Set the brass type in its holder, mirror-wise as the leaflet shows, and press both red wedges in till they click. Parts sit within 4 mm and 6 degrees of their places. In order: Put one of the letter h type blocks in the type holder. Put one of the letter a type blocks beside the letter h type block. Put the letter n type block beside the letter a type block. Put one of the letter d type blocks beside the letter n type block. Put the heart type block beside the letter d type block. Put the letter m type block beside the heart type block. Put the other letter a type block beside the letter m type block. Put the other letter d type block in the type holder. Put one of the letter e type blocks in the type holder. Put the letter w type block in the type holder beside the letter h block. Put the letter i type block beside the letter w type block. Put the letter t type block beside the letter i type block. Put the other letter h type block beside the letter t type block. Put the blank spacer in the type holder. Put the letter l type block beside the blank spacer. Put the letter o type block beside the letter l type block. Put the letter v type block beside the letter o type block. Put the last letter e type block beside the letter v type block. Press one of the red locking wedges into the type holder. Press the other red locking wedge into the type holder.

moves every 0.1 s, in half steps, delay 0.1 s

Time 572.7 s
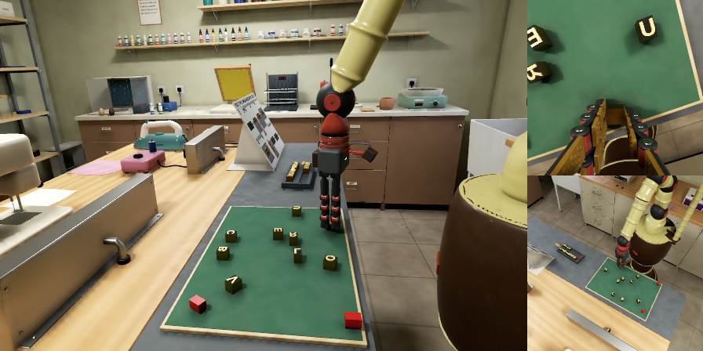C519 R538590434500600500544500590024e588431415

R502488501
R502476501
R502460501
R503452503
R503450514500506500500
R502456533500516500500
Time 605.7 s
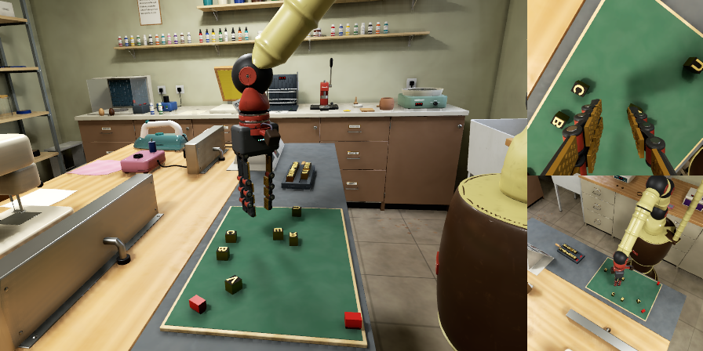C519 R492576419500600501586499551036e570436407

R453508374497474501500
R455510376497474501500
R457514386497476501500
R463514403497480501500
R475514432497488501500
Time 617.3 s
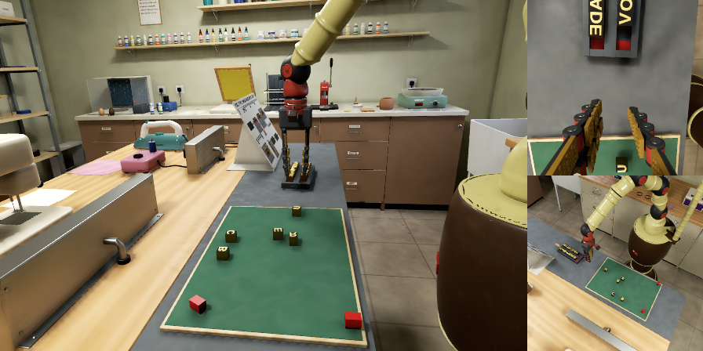C519 R521576486500600501599500488036e583436437

R462500373497486501500
R462502373497486501500
R464508374497486501500
R463512376497484501500
R467516388497486501500
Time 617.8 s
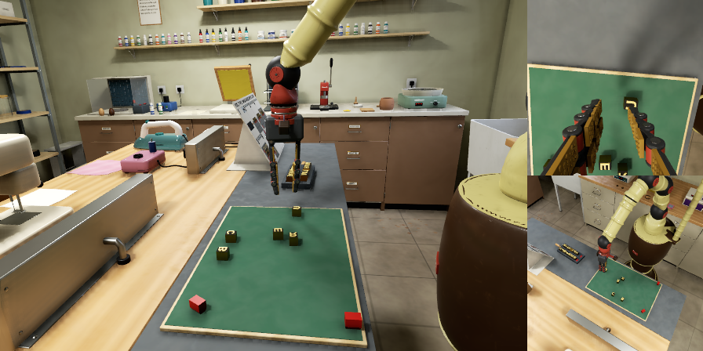C519 R511577454500600501600500500036e580433422

R472516403497488501500
R480514432497492501500
R487510458497494501500
R494504483
hold
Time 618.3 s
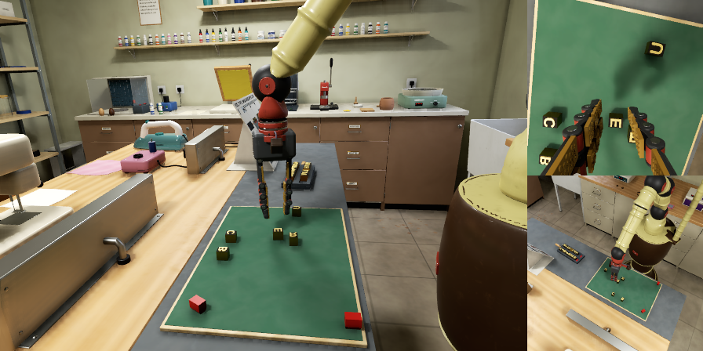C519 R504581432500600501600500509036e575435413

hold
hold
hold
hold
R503498503
R505498504
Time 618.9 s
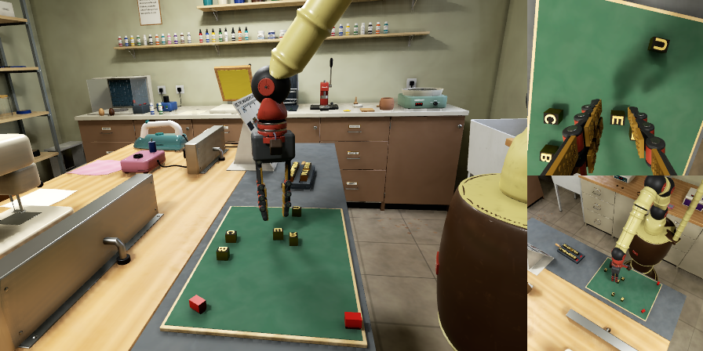C519 R504581431500600500600500510036e574435413

hold
hold
hold
R505500487
R508506475
R509514471
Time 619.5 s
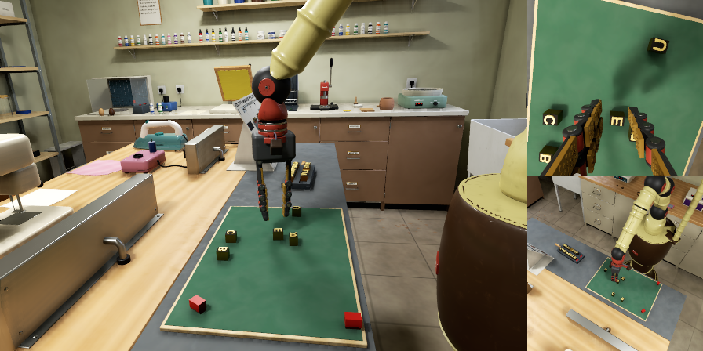C519 R504582430500600500600500510036e574435412

R507520477
R505524487500502500500
R502524494500502500482
R503518499
R502510501
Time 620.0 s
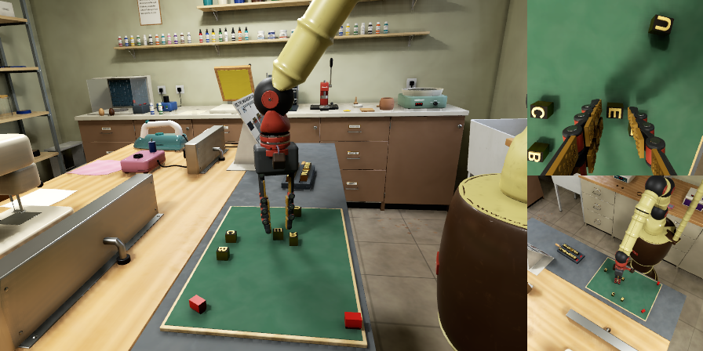C519 R505588425500600500600500509036e572438411

hold
R504498501
hold
hold
hold
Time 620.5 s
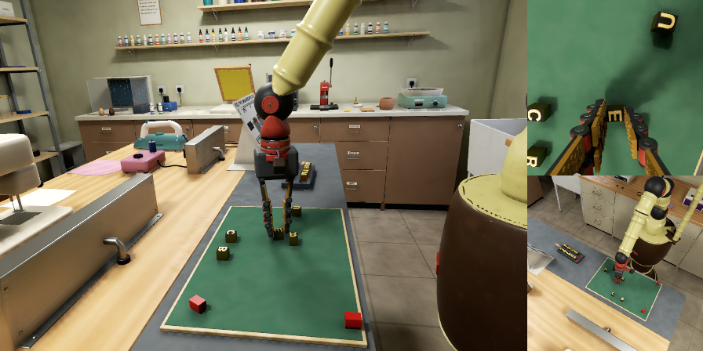C519 R505589425500600500600500509024e571439411

hold
R502486501
R503476499
R502460501
R506450502
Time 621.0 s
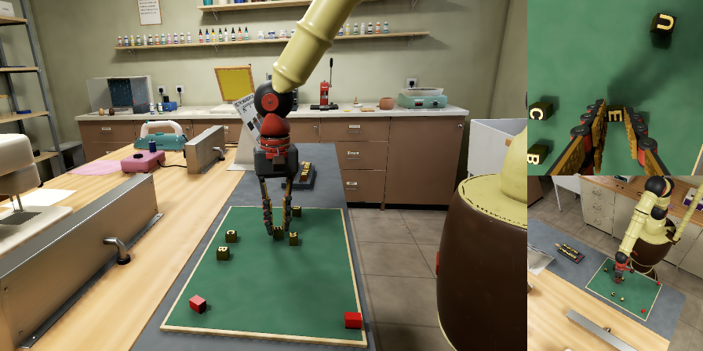C519 R505587425500600500600500509023e572437411

R507452514
R510460530500504500500
R516472558500508500500
R522476584500510500500
R531484607499512497500
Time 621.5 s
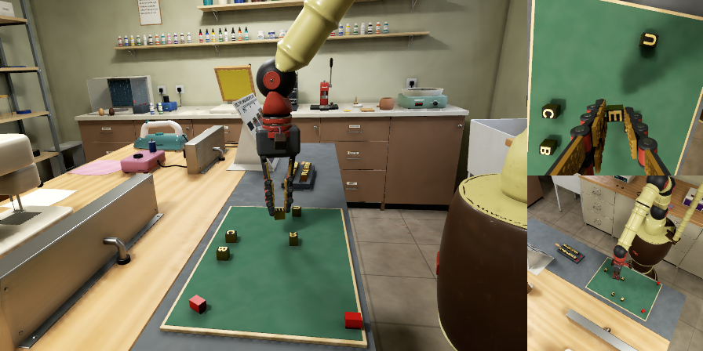C519 R507578431500600500600500506023e578433412

R534488621501514496500
R535494628502516494500
R535496628502514494500
R536496626501514492500
R536496626501514492500
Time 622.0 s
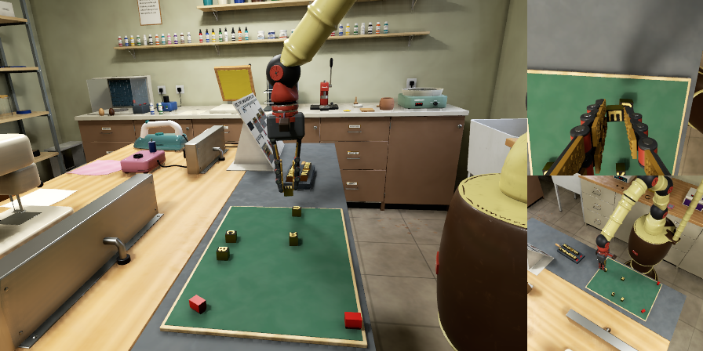C519 R515576462503600499600497494023e580434426

R536500626502512490500
R538504627502512490500
R536506626501510487500
R534508626501510487500
R532512614501508487500
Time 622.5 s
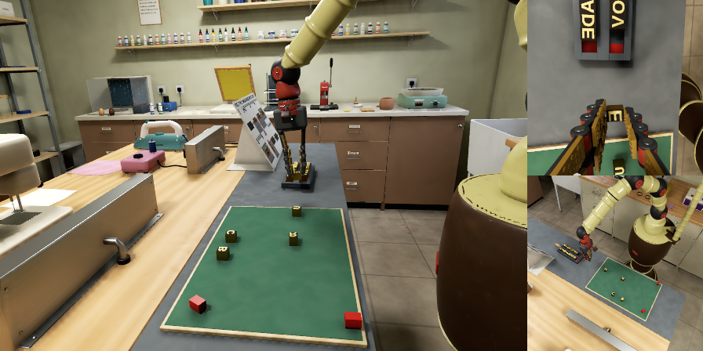C519 R524576494511599497598488483023e579441443

R528514597500506489500
R520512568499504491500
R514510540500502494500
R507504516
hold
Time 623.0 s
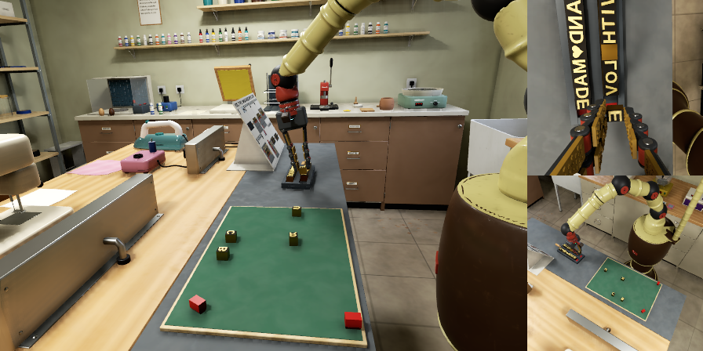C519 R530581517520598494595479478023e576452458

hold
hold
hold
hold
R500496496
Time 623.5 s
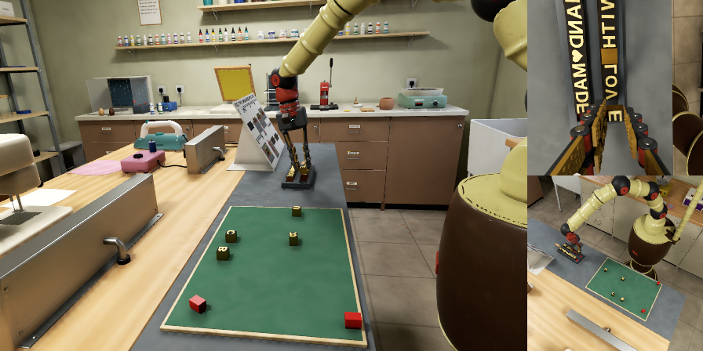C519 R530581518520598495595479478023e576452458

hold
hold
hold
R501508498
R500520500
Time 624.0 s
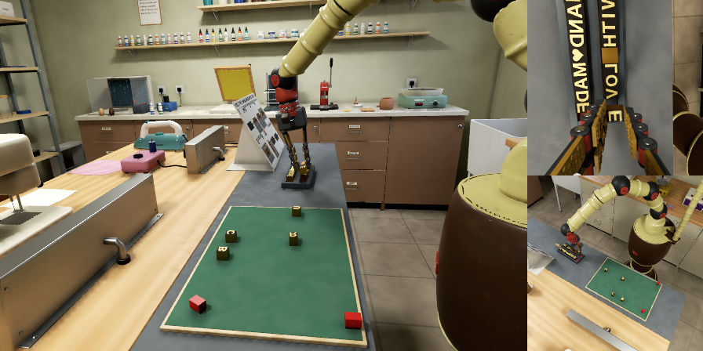C519 R530581517520598495595479478023e576452458

R501524498
R501516498
R501508498
R501504498
R499502497501500503500
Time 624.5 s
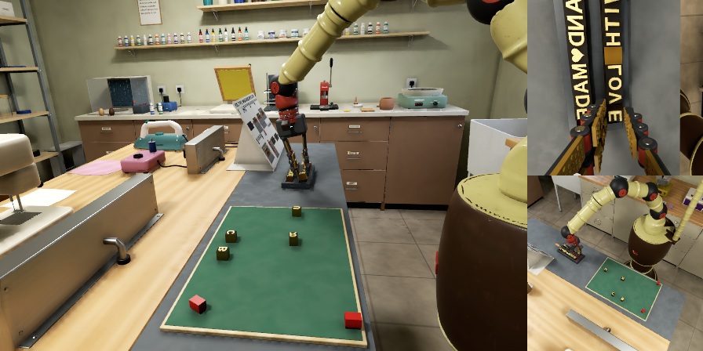C519 R529586518520598495595479478023e575455459

R496502499502500505500
R501502498504500512500
R505504498506500522500
R508504497507500526500
R508502497505500526500
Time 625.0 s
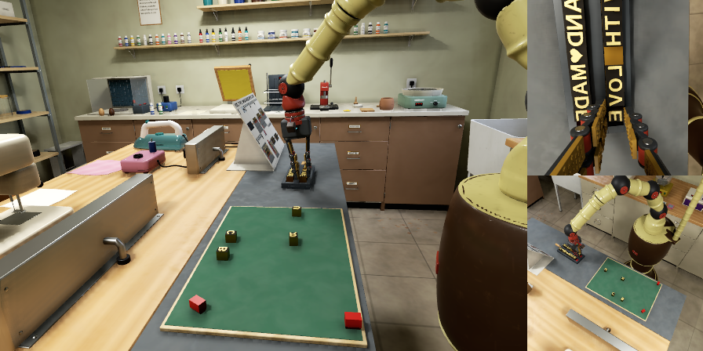C519 R530588517509600498597491478023e578453458

R506500500502500516500
hold
R502498501
R501498498
R501498498502500501500
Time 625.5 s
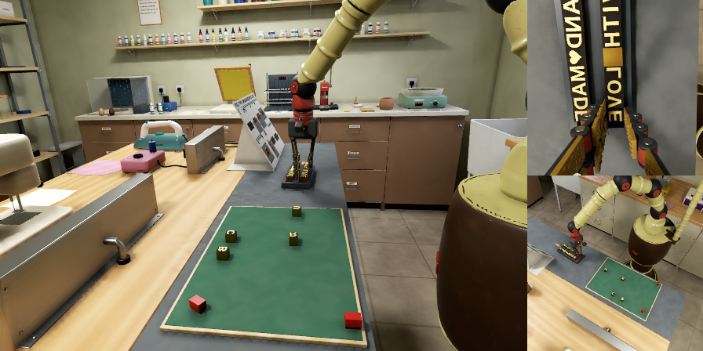C519 R531589518500600499598500478023e583449458

hold
R501498498502500501514
R501498498500500500508
hold
hold
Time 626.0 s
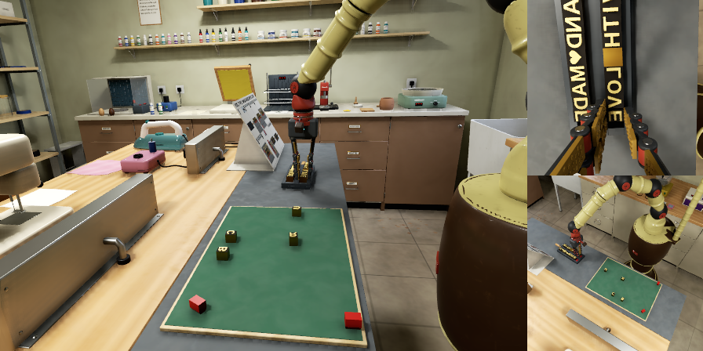C519 R531589518500600500598500478023e583449457

hold
hold
hold
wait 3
R503496497
hold
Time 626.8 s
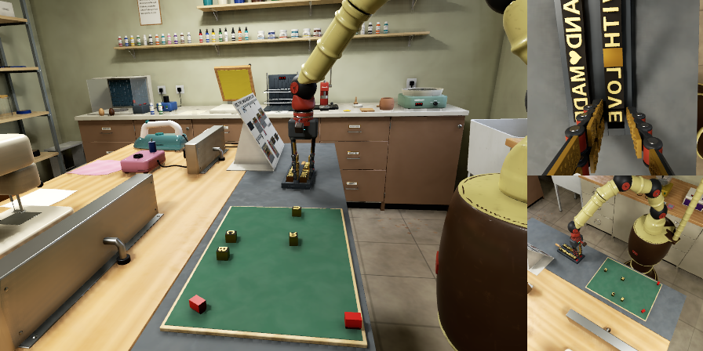C519 R531589518500600500598500478032e583449457

hold
hold
R501488496
R501478496
R501466498
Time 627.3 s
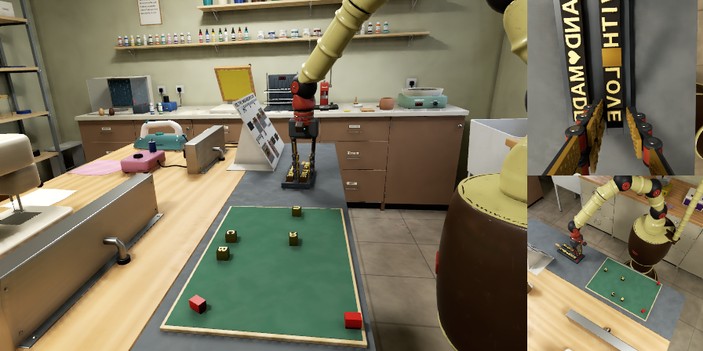C519 R532588518500600500598500478032e583449457

R500460496502500501504
R500458483
R501462464500502500500
R500466435498506499500
R500474408498508499500
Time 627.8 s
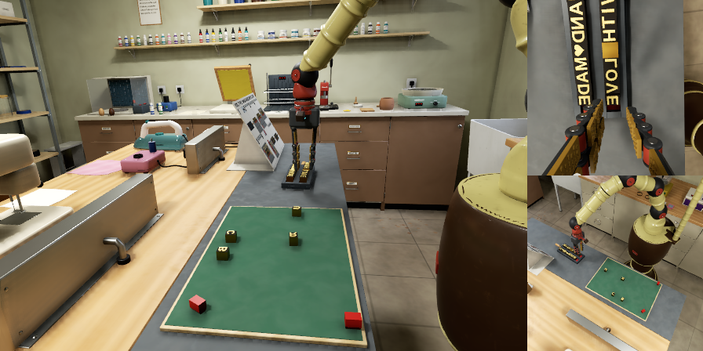C519 R531578511500600500597500476033e586441450

R500480382500508500500
R501486367500508500500
R502492361498506499500
R502496361498504499500
R502500361498504499500
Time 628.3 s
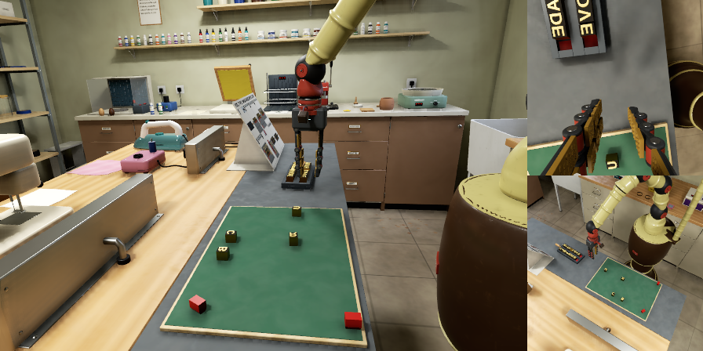C519 R531576482500600501596501471036e589433435

R502498361
R502498361
R501498363
R501498363498498499500
R501498363498496499500
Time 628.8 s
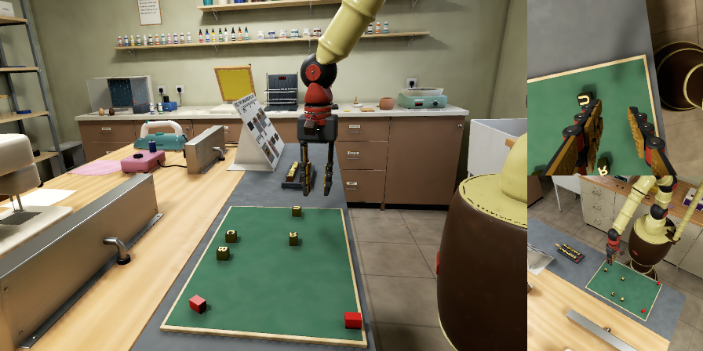C519 R531576446500600501595501469036e593427418

R501498363496494500500
R501498363496492500500
R501498363496492500500
R501498363497490501500
R503500363497490501500
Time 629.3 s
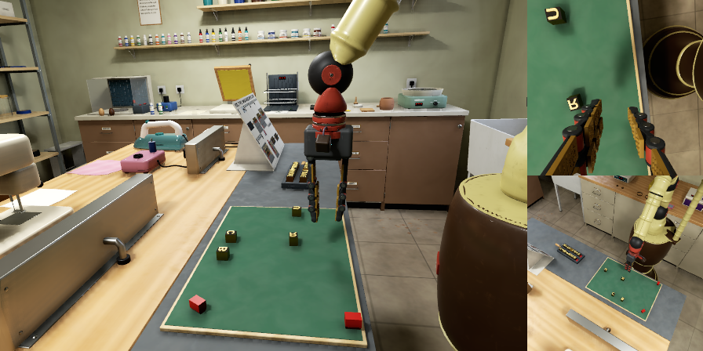C519 R531576410500600501597500475036e595424403

R501504363496490500500
R501508363496490499500
R500512364496490499500
R500514375496492500500
R502516393496494500500
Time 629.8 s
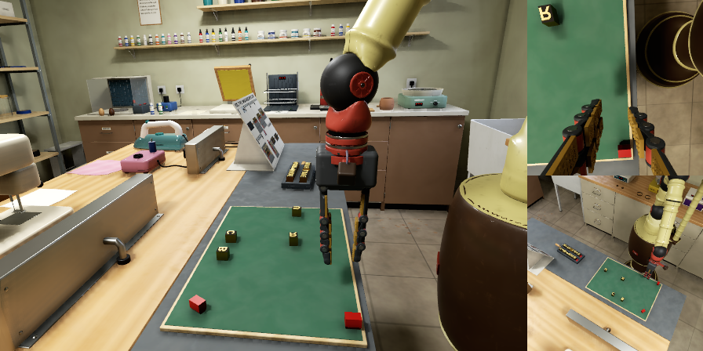C519 R531579372500600502599500484036e593426386

R503514423496496500500
R501512453
R502506479
R500500494
hold
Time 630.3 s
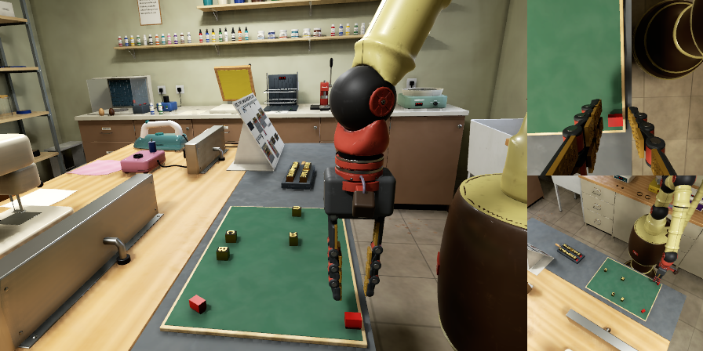C519 R531582360500600501599500486036e590428381

hold
hold
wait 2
R503498503
hold
hold
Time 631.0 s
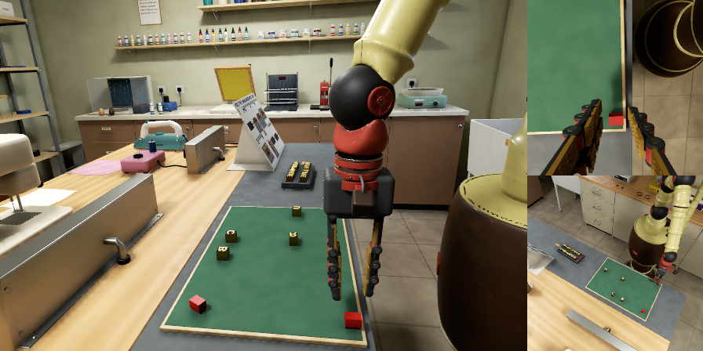C519 R531582360500600500599500486036e590428381

hold
R501500487
R500506474500498500500
R499512470
R500518474
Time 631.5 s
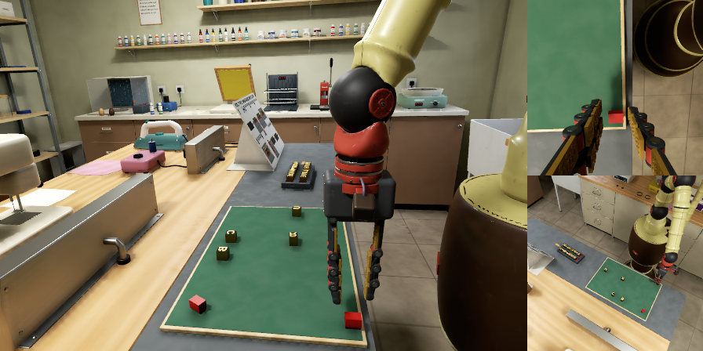C519 R530583358500600500599500487036e589429380

R500522483
R502526494500500500482
R504520501
R502510501
R502502501
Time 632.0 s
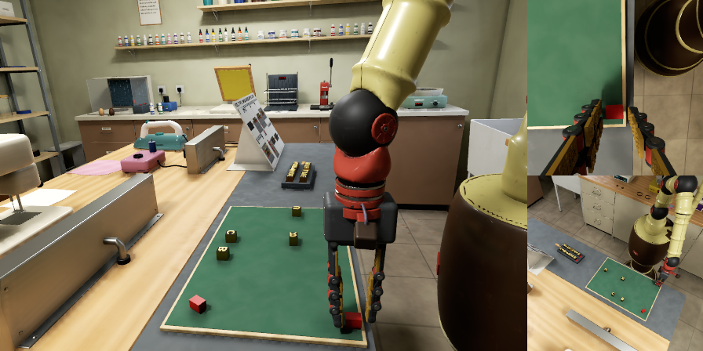C519 R530589354501600500599500487033e584433376

hold
hold
hold
hold
R502488501
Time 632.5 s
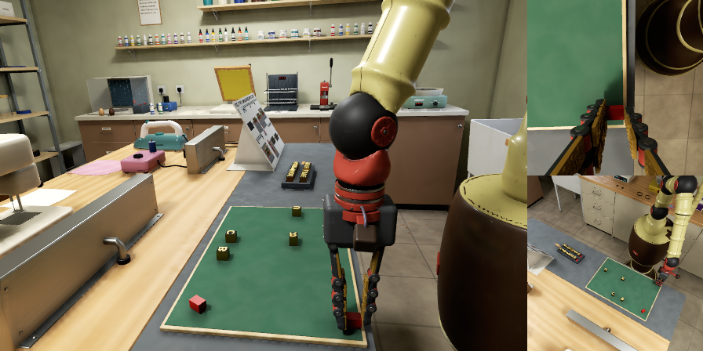C519 R530590354500600500599500487023e584433376

R504476501
R502460501
R503450503
R501450513
R500458532500502500500
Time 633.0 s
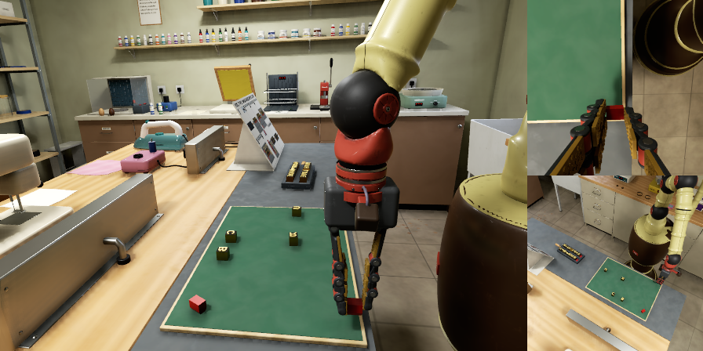C519 R530582354500600500599500487023e588429378

R496470563500504500500
R493476594500506500500
R493482620500508500500
R492486634501510498500
R493492642503510499500
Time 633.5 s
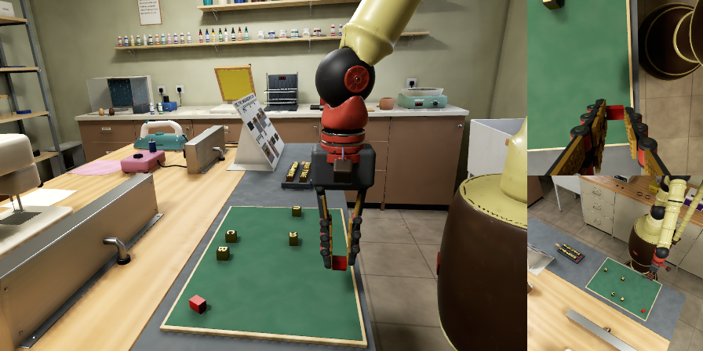C519 R528576380501600498598499481023e593425391

R490496643503510499500
R490498643503510497500
R490498643503510497500
R490498643503508497500
R490496643501506496500
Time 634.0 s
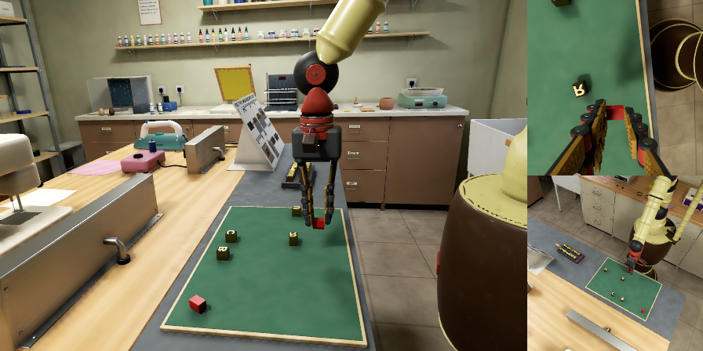C519 R525576413503600498596497473023e591425402

R492496643502506494500
R492496645502506494500
R490496644502504494500
R490498643501500496500
R490498643502498494500
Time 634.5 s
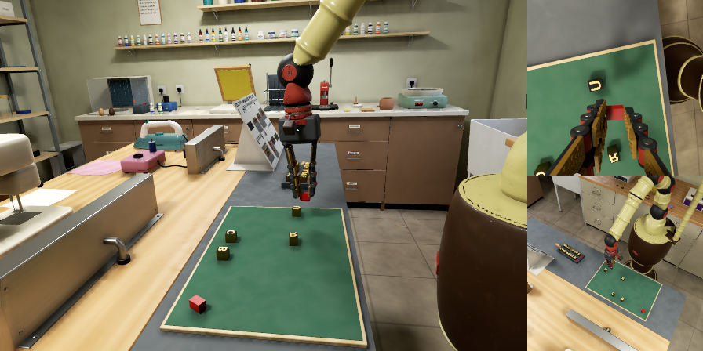C519 R522575453508600496595492469023e583431422

R490498643500498494500
R490498643500496494500
R490502644500494494500
R492506645501494492500
R491512641499492491500
